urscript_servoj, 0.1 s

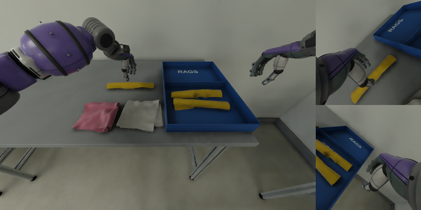R joints 120 74 -75 94 83 -68 13, 564 -389 1004, 0 0 -100, 99 13 0, 40, tips 15 19 124, 21 74 125, 4 74 125, -12 74 121. L joints 116 36 -78 80 66 -66 31, 673 134 948, 0 -1 -100, -97 25 0, 43, tips 14 -18 124, 21 -76 125, 4 -76 125, -12 -77 122. Torso joints 359. Base. Head 0 46. Camera 187 0 1239, 70 0 -72, 0 -100 0
servoj([2.1007, 1.2980, -1.3016, 1.6463, 1.4435, -1.1889, 0.2272]) # right
rq_move(150) # right
set_thumb([0.015, 0.019, 0.124]) # right
set_index([0.021, 0.074, 0.125]) # right
set_middle([0.004, 0.074, 0.125]) # right
set_ring([-0.012, 0.074, 0.121]) # right
servoj([2.0323, 0.6205, -1.3586, 1.3890, 1.1562, -1.1476, 0.5438]) # left
rq_move(140) # left
set_thumb([0.014, -0.018, 0.124]) # left
set_index([0.021, -0.076, 0.125]) # left
set_middle([0.004, -0.076, 0.125]) # left
set_ring([-0.012, -0.077, 0.122]) # left
set_torso([0.359])
set_base([0.000, 0.000, 0.0000])
set_head([0.0000, 0.8003])

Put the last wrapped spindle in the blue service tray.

set_thumb([0.015, 0.020, 0.124]) # right
set_middle([0.004, 0.075, 0.125]) # right
servoj([2.0310, 0.6188, -1.3626, 1.3852, 1.1525, -1.1439, 0.5482]) # left
rq_move(136) # left
set_thumb([0.015, -0.016, 0.124]) # left
set_index([0.021, -0.078, 0.125]) # left
set_middle([0.004, -0.078, 0.125]) # left
set_ring([-0.012, -0.078, 0.122]) # left
set_base([0.000, 0.000, 0.0001])
set_head([0.0000, 0.7979])
